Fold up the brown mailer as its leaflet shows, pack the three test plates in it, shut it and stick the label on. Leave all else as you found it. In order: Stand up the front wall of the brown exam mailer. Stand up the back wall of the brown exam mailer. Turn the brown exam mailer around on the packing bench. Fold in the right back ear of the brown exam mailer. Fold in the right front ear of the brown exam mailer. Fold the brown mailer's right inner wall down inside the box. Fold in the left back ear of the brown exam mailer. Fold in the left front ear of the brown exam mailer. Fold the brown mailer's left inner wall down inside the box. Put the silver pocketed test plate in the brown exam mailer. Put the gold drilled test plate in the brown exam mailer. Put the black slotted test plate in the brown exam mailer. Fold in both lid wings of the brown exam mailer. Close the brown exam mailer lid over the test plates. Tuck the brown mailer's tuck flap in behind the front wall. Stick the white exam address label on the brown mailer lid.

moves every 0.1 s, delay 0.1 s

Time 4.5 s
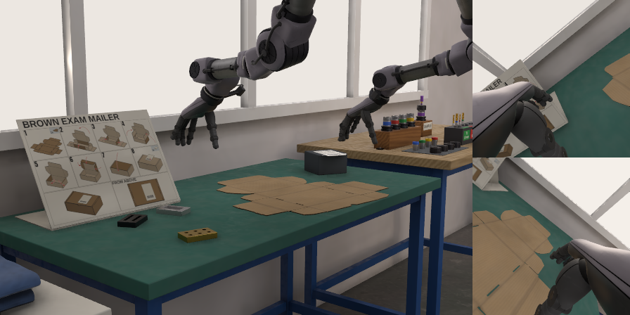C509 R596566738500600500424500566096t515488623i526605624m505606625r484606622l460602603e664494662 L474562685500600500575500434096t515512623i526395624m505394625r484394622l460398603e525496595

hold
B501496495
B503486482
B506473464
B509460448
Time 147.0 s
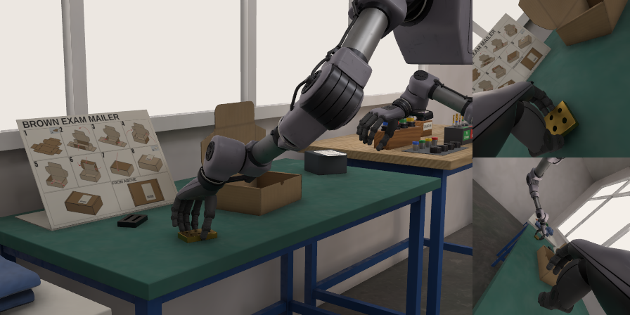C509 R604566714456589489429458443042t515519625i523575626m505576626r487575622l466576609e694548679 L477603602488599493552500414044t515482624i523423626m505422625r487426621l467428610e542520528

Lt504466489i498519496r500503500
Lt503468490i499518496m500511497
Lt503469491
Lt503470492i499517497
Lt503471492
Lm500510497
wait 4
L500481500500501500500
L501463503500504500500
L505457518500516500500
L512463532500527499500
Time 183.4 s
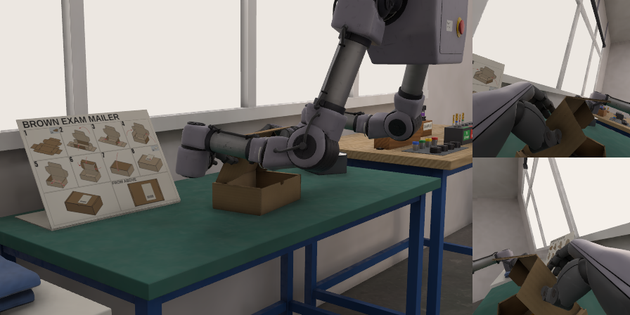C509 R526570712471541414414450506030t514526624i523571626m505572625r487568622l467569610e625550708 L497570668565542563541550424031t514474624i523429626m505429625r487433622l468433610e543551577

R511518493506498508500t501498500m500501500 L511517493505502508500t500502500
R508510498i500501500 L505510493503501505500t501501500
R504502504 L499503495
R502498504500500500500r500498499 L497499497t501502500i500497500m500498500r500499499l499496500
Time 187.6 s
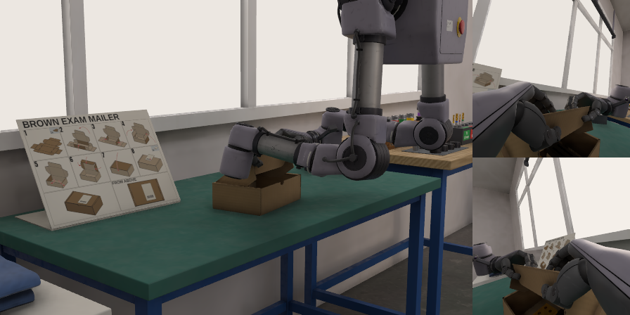C509 R530571697455547424416448518026t516529623i522568625m505572625r487577622l465582609e640554688 L513571670550547573551552431026t516471623i522431625m505428625r487423621l465420609e567555573

Ri500501500m500498500 Ll500501500
Rt498499500 Li500501500l500501500
R500500500500499500500t499499500 Lt499500500i500501500m500502500
Ll500501500
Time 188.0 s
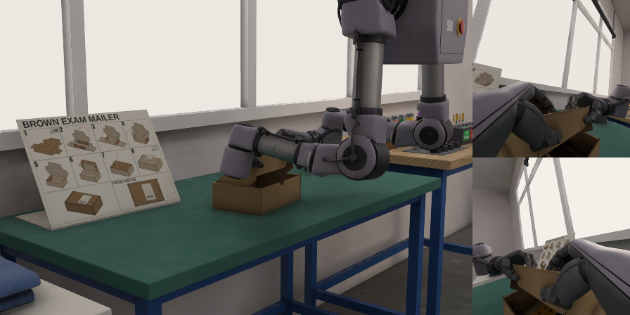C509 R530571697455547424416448517029t516526624i522569625m505572625r487577622l465581609e640554688 L513571670550547573551552431029t516473624i522431625m505427626r487423621l465421609e567555573

Rm500499500 Li500499500m500501500r500499501
Rt499500500i500501500 Lt499500500m500501500l500501500
R501504499502499502500 L501504500501502503500i500499500
R503510497506496507500t500501500i500499500m500499500 L504510500504505508500t500499500i500501500m500501500r500501499l500499500
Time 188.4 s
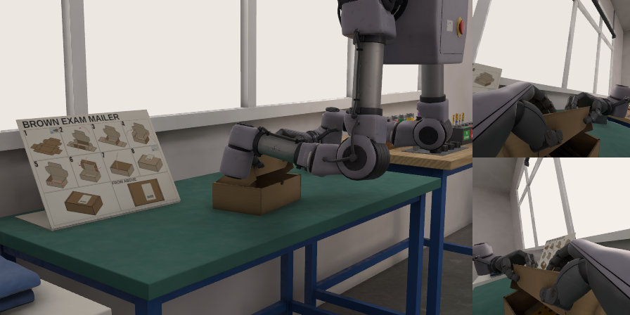C509 R530572697455547424417447516031t516525624i523570625m505572625r487577622l465581609e640554688 L513572670550548573549553431031t516475624i523430625m505428626r486422622l465422609e566554573

R505514495509493509500t500499500i500501500m500501500r500501500l500501500 L507514499504506511500t500501500i500501500m500499500r500500499
R506515494510493508500 L509514498503507512500i500499500r500499499l500498500
R507512493510495503500i500501500 L509512496499505511500t500499500i500499500r500499500l500499500
R510509494510497498500r500501500l500501500 L509509494495503508500t500499500i500499500r500499500l500499500
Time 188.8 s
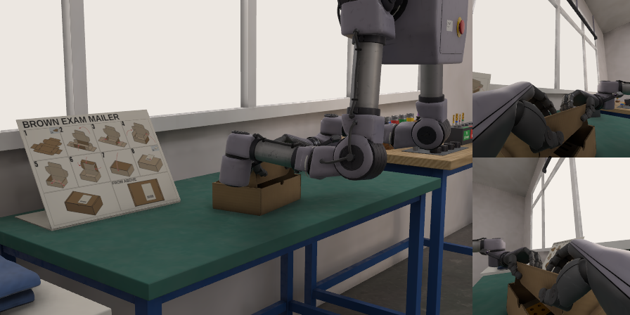C509 R533577695456553427422438501034t517523624i523571625m505575625r486578622l465582609e639554689 L516577669548553570534562430035t516477625i523430625m505425626r486422621l465421609e565555574

R512506496510500494500t499498500i500503500m500502500r500504500l499503500 L509506491490500506500t500501500i500497500m500498500r500497500l499497500
R514505499511502490500t499496500i500504500m500502499r500505500l499504500 L507505488487498506500t499506499i501493500m500495499r499494500l499496500
R514506500512503489500m500502499r500505500l500502500 L505505487485497507500t498507499
R511508500512503488500t500497499l500499500 L504508489484496506500t498506499i500497500r500497501l500499500
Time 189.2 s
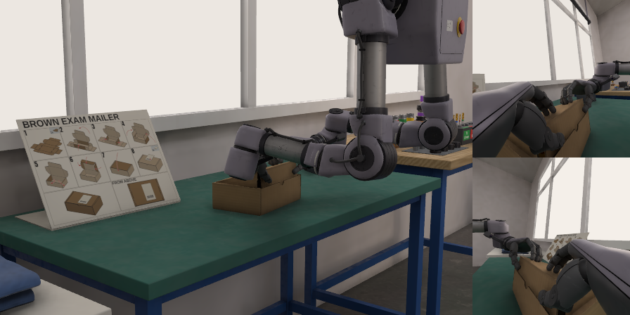C509 R538580694462568438415448494042t516520624i523574625m505580625r486584622l464586609e643554684 L519580664541568560530552420046t516482624i523424625m505420625r486416621l464417609e572554573

R509511498510504488500t500499500m500498499 L505511493485496505500t499502500r500500501l500501500
R507513497509505488500t500501500m500497499r500499500l500498500 L506513496486495504500m500502500l500502500
R505511497507505491500m500498500r500497500l500498500 L505511497489496503500t500499500m500503500r500503500l501503500
R502506498m500498501r500496500l501497500 Lt500499500m500503500r500503500
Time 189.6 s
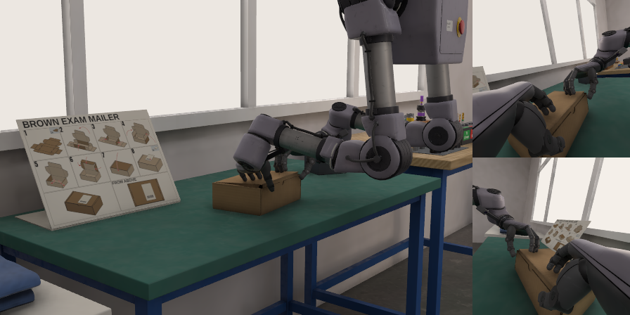C509 R541585694470581449408462494041t516520624i523575625m505578624r486586622l464583609e642554673 L521585661533581548533538414047t515484624i523423625m505421625r486415622l465419609e582554578

Rr500496500 Lr500504500l501503500
Rr500495500l501497500
hold
Rl501498500 Ll500501500
Rr500495499 Lr500502499
R500491504501501500500l500499500 L496491498500498501500t500499500i500501500r500504500
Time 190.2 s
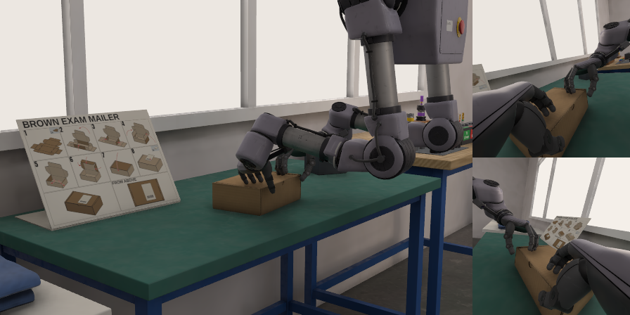C509 R541586694470582450407463494040t516520624i523575625m505577625r486584622l465579609e642554672 L520586661533582547533537413046t515484624i523423625m505423625r486417622l465422609e582554579

R500473512501504501500 L489473495500496502500i500500499r501507500
R499460522502507502500t500499500m500499500l500498500 L481460492501493503500i500501500r500503500l500501500
R499459529503509503500r500500501 L474459490502491504500t500495500i500503500m500501500r500503500
R499460534504510504500t499498500i500500501m500499500r500496501l500498500 L469460488503489504500t500499500i500500501l500502500
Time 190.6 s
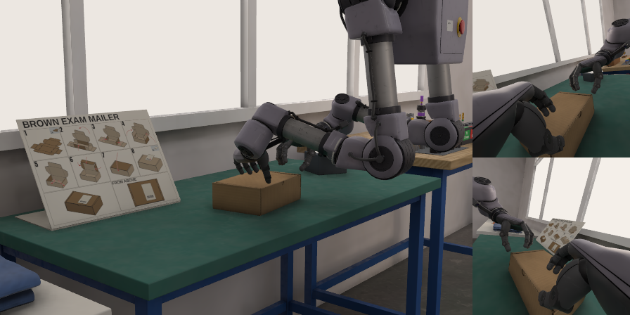C509 R541574700466582455408461499040t516520624i523575625m505576625r486579621l466577609e645554678 L515574659526582550538539416045t515483624i523424625m505423625r487423622l466423609e579554574

R499462534503511504500m500499500 L468462487503489505500t500497500i500501500m500501500
R499470527502509504500 L475470490502491504500t500501500i500499500m500501500r500501500
R499486513 L488486496m500501500
R500497503 L497497499
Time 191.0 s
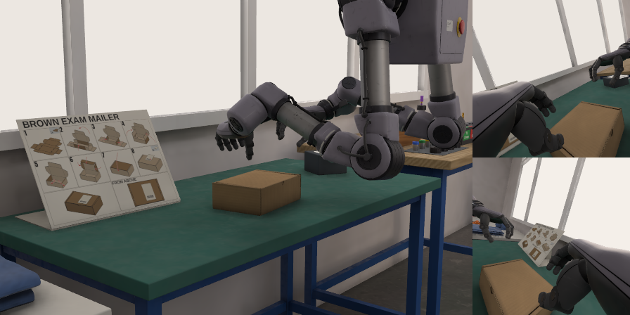C509 R540560713456582463411456510041t515518624i523575626m505575625r487576622l466576609e650553688 L503560654514582555547544423041t515481624i523425625m505424625r487424622l466424609e572553567

hold
hold
B500500496
B500500485
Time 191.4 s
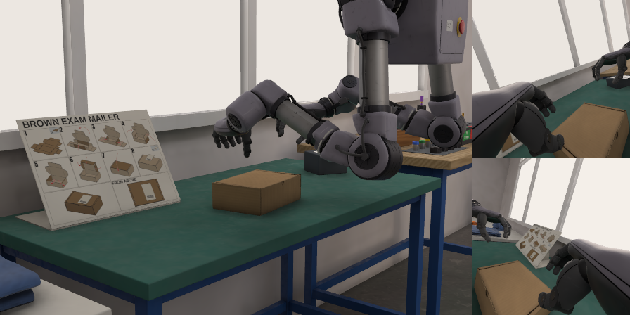C509 R540560713456582463411456510041t515518624i523575626m505575625r487576622l466576609e650553688 L503560654514582555547544423042t515481624i523425625m505424625r487425622l466424609e571553567

B500500469
B500500454
B500500441
B500500433
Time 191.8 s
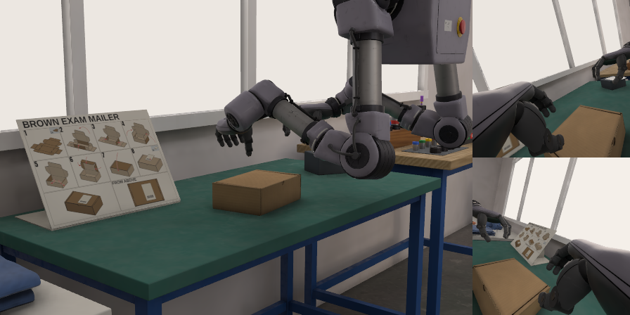C509 R549560719452582468412456519041t515518624i523575626m505575625r487576622l466576609e657553683 L506560665520582554539544419042t515481624i523425625m505424625r487425622l466424609e564553572

B500500428
B500500428
B500500431
B500500439
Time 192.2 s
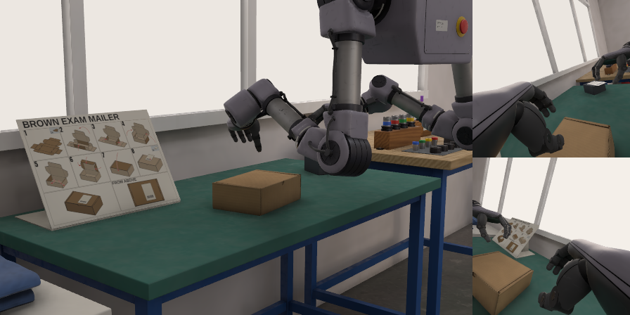C509 R570560729446582478418456536041t515518624i523575626m505575625r487576622l466576609e667553671 L516560685530582548521544413042t515481624i523425625m505424625r487425622l466424609e554553582

B500500449
B500500463
B500500480
hold
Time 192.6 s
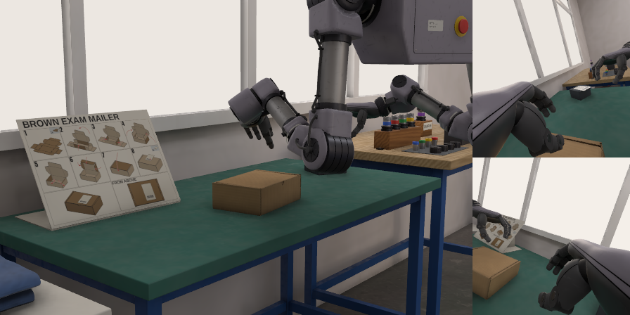C509 R584560733444582486424456547041t515518624i523575626m505575625r487576622l466576609e672553664 L525560697537582544509544411042t515481624i523425625m505424625r487425622l466424609e549553588

hold
hold
hold
hold
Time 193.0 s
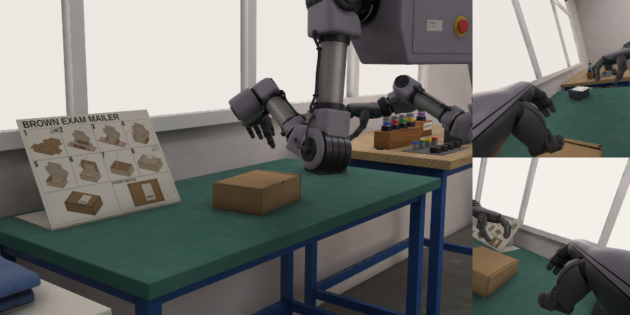C509 R584560733444582486424456547041t515518624i523575626m505575625r487576622l466576609e672553664 L525560697537582544509544411042t515481624i523425625m505424625r487425622l466424609e549553588

R505504522502509502500
R510509545505517504500
R513512557506521505500
R513511557507521505500
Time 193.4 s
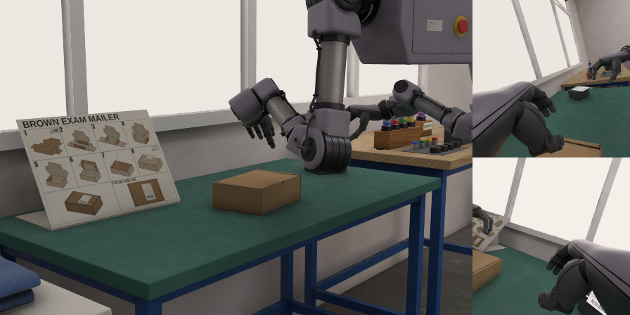C509 R587563749439579501436450558041t515518624i523575626m505575625r487576622l466576609e674552668 L525560697537582544509544411042t515481624i523425625m505424625r487425622l466424609e549553588

R512511556507522505500
R512512557507523505500
R511513556507522505500
R509515554507521505500
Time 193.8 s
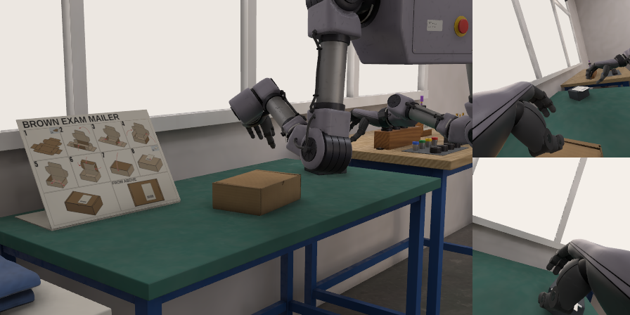C509 R591568773437573526460440569041t515518624i523575626m505575625r487576622l466576609e669553672 L525560697537582544509544411042t515481624i523425625m505424625r487425622l466424609e549553588

R503527546505515503500
R498537536503509501500
R498528521
R500513508501502500500
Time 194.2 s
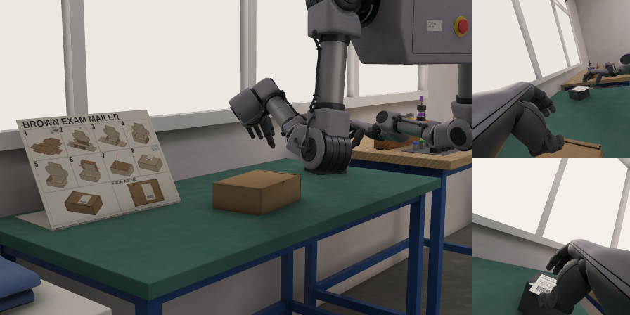C509 R592579789439570539472436572041t515518624i523575626m505575625r487576622l466576609e661553680 L524560697537582544509544411042t515481624i523425625m505424625r487425622l466424609e549553588

hold
R500501499
hold
hold
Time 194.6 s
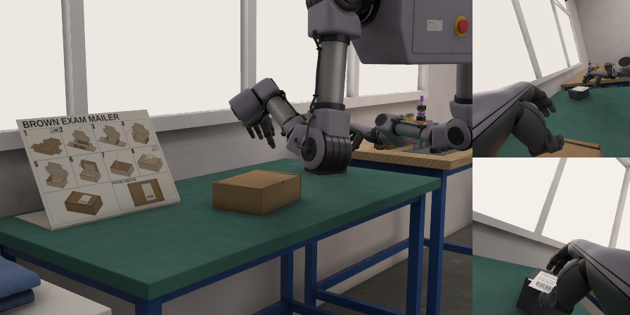C509 R592579789440569539472436571041t515518624i523575626m505575625r487576622l466576609e661554679 L525560697537582544509544411042t515481624i523425625m505424625r487425622l466424609e549553588

R499500501
hold
hold
hold
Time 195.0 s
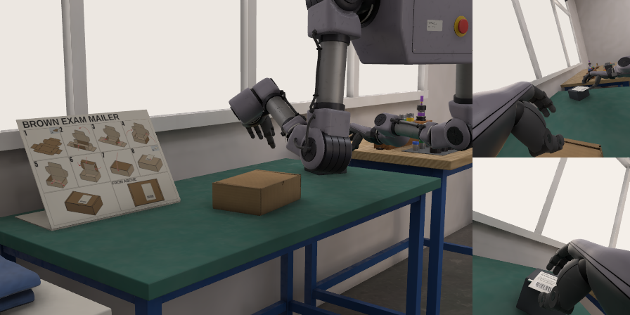C509 R591579789440569539472436571041t515518624i523575626m505575625r487576622l466576609e660554680 L525560697537582544509544411042t515481624i523425625m505424625r487425622l466424609e549553588

R500500500
hold
R498506503
R496517508
R495520513
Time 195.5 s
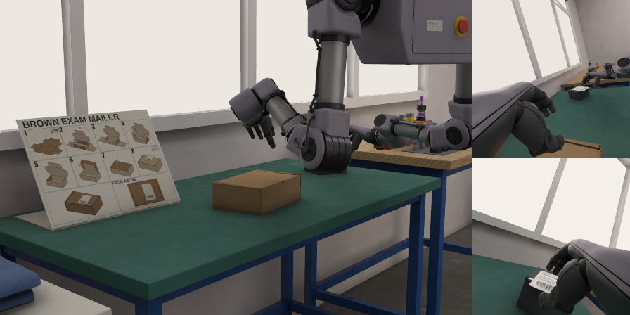C509 R591583791440569539472436571041t515518624i523575626m505575625r487576622l466576609e659553681 L525560697537582544509544411042t515481624i523425625m505424625r487425622l466424609e549553588

R494514516500499500500
R494505517
R494501517
R496498512t500503500i500498500m500497500r500497500l501497500
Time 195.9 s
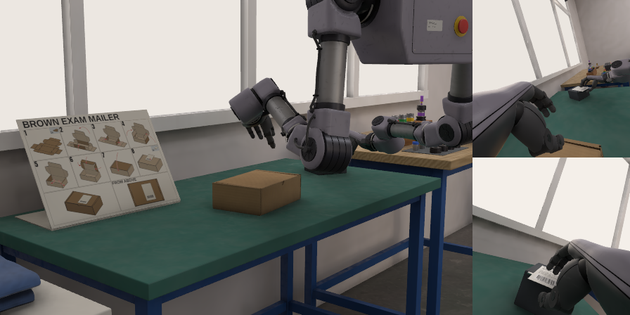C509 R588586798439569539472435571041t515518624i523575626m505575625r487576622l466576609e656552689 L525560697537582544509544411042t515481624i523425625m505424625r487425622l466424609e549553588

R499495504i500497500m500499500
R501494498t501513498i499492498m500496499r500495500l501496500
R501495497t500501500i500497500m500497500r500497500
R500495498t500501501i500497500m500495500r500496500l501496500
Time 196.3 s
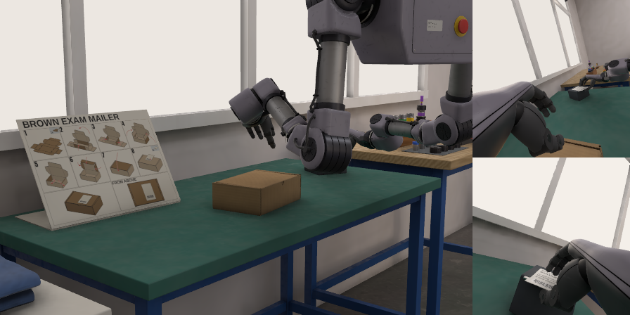C509 R588584798439569539472436571028t516526623i522569625m505571625r487571622l467572609e656552689 L525560697537582544509544411042t515481624i523425625m505424625r487425622l466424609e549553588

R500495498i500501500m500499500r500497500
R500496498t501510498i500495499m500498499r500495500l501495500
R501497499t500501500i500499500m500499500r500498500l500499500
R501497500t500502500i500497500m500496500r500496500l501497500
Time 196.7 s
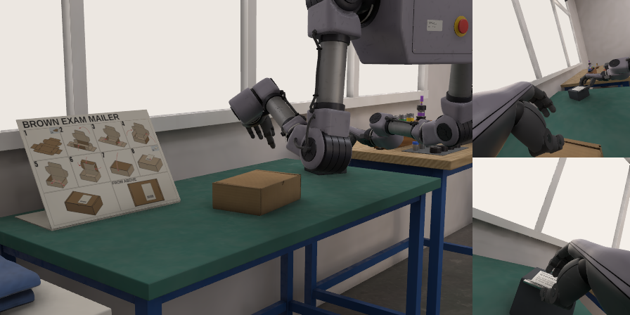C509 R588582797439569539472436571023t516529623i522566625m505569625r488566622l468567609e656552688 L525560697537582544509544411042t515481624i523425625m505424625r487425622l466424609e549553588

R501497500t499501501i500497501r500496500l501496500
R500498499m500496500r501494500l501495500
R500498499t500504500i500496500m500496500l501495500
Rt500504500i499494500m500496501r500495500l501495500
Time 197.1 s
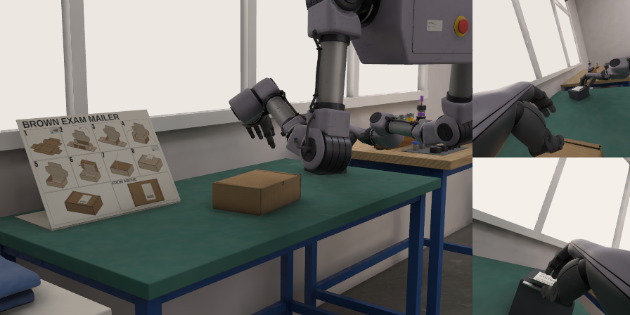C509 R588581797439569539472436571018t515530624i522563626m505564625r488560622l469562609e656552688 L525560697537582544509544411042t515481624i523425625m505424625r487425622l466424609e549553588

R500500499t500504500m500496500l501496500
Rt500504500i499495500m500495500r500495500l501495500
R501501498t500504500i499494500m500495500r501494500l501495500
Rt500505500i499494500m500495500r501494500l501495500
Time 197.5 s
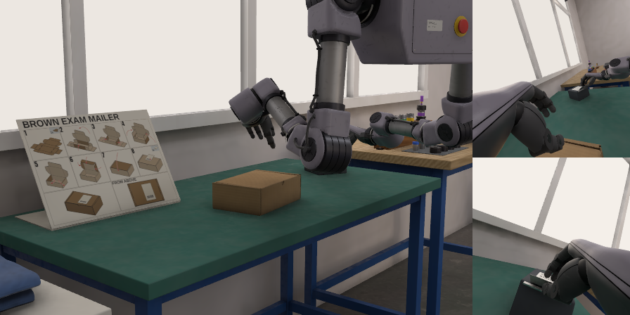C509 R588581797439569539472436571007t515535624i521556626m505558625r489555622l470556609e656552688 L525560697537582544509544411042t515481624i523425625m505424625r487425622l466424609e549553588

Rt500505500i499494500m500495500l501496500
Rt500505500m500495500
Rt500505500m500495500r500499499
Rt501512496i499491497m500498499r500497498l501497500
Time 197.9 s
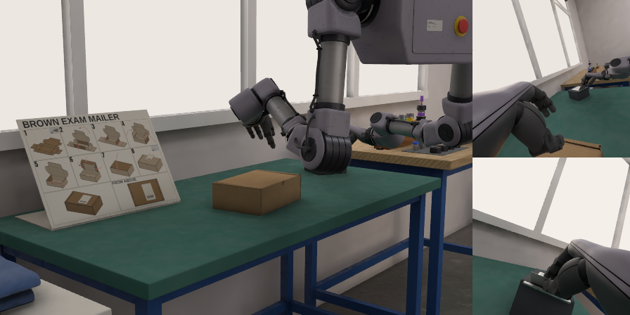C509 R588581797439569539472436571000t515539625i521552626m505553626r489552622l471552609e657552687 L525560697537582544509544411042t515481624i523425625m505424625r487425622l466424609e549553588

Rt503525488i499484493m500495496r500495498l501496500
Rt505537478i498477489m500491494r500494497
hold
Rt506536480i498477489
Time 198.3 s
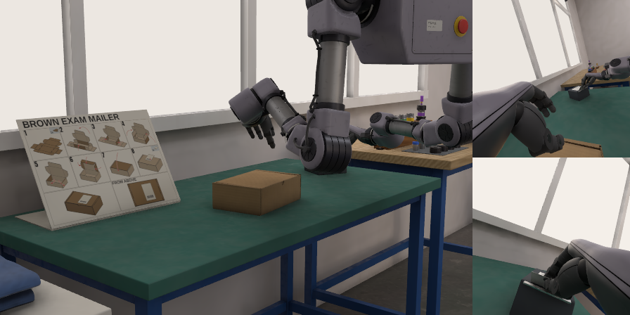C509 R588581797439569539472435571000t514542623i521551626m505552624r489551621l472549610e656552688 L524560697537582544509544411042t515481624i523425625m505424625r487425622l466424609e549553588

R501495499t506534481i498476488m500490495
R501486499
R501477499r500497499
R500472499
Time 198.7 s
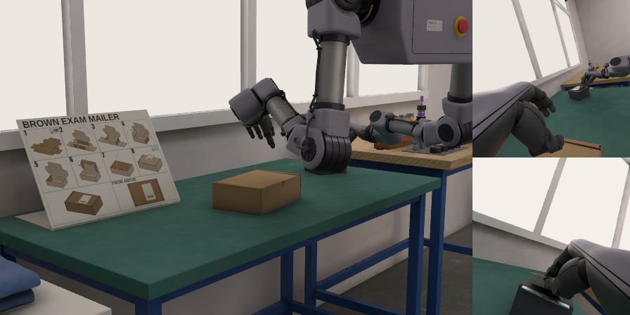C509 R589576796439569539472436571000t514543623i521551626m505553625r489547619l472548609e657552687 L525560697537582544509544411042t515481624i523425625m505424625r487425622l466424609e549553588

R500469500
R500466499
R501463498
R501460498
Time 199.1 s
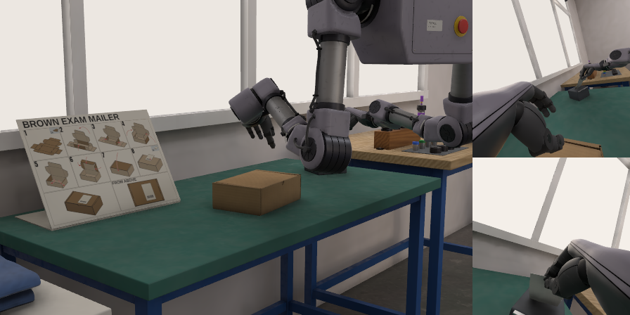C509 R589562796439570539472436571000t514543623i521551626m505553625r489547620l472548609e658552686 L525560697537582544509544411042t515481624i523425625m505424625r487425622l466424609e549553588

R500468498
R500483499
hold
R500500500
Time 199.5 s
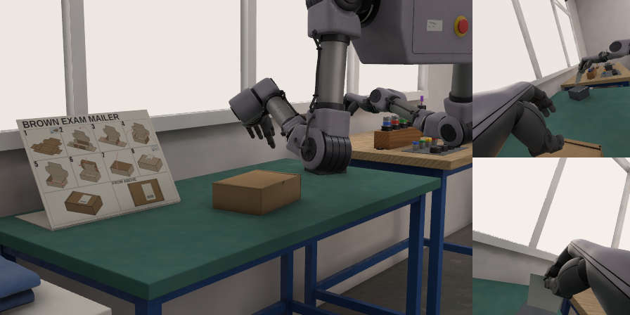C509 R589554795439569539472436571000t514543623i521551626m505553625r489547620l472548609e658552687 L525560697537582544509544411042t515481624i523425625m505424625r487425622l466424609e549553588

hold
B498502500
B492507501
B484514501
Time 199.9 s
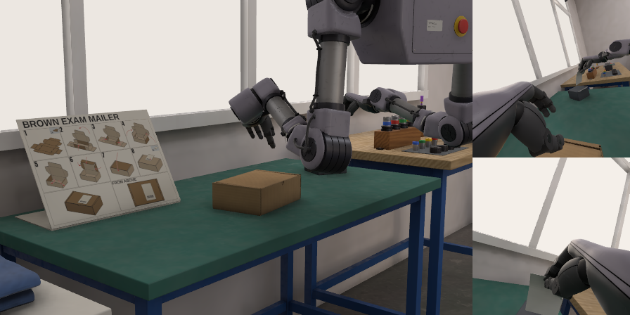C509 R589553795439569539472435571000t514543623i521551626m505553625r489547620l472548609e658552686 L524560696537582544509544411042t515481624i523425625m505424625r487425622l466424609e549553586

B475522502
B468530503
B461536503
B456540503
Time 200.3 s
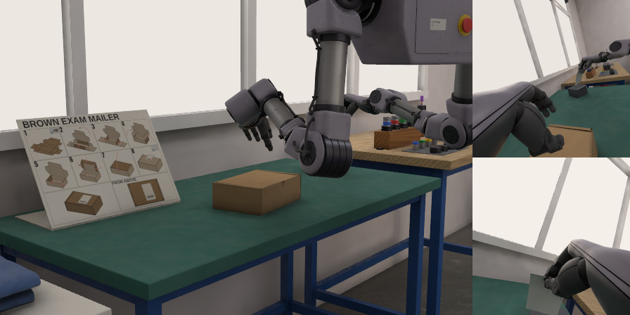C509 R584554777439569538471436571000t514543623i521551626m505553625r489547620l472548609e654552670 L520560678536582544510544411042t515481624i523425625m505424625r487425622l466424609e546553570

Rt508533481i498476488m500488493r500499500 B451544503
B449546504
B450545504
B451544504
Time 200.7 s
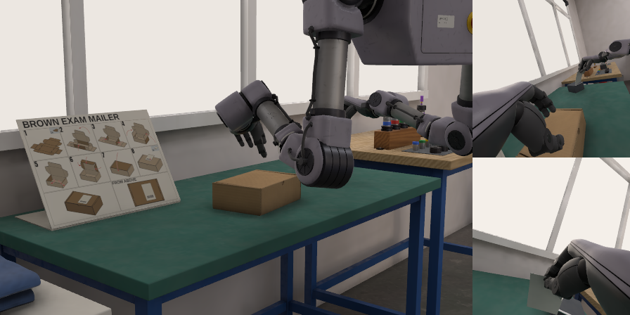C509 R577554749439569538471436571000t515542623i521551626m505553625r489546620l472548609e649552642 L515560649536582544511544411042t515481624i523425625m505424625r487425622l466424609e541553541

B453543504
B455540503
B461536503
B468529502
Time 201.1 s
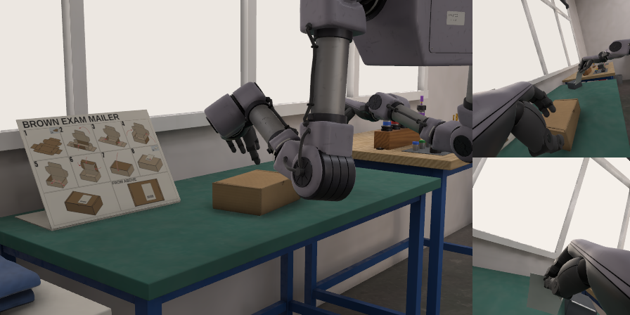C509 R572554724438569537470436571000t515542623i521551626m505553625r489546620l472548609e644552618 L510560623536582545511544411042t515481624i523425625m505424625r487425622l466424609e537553516

B475522502
B484515501
B493507501
hold
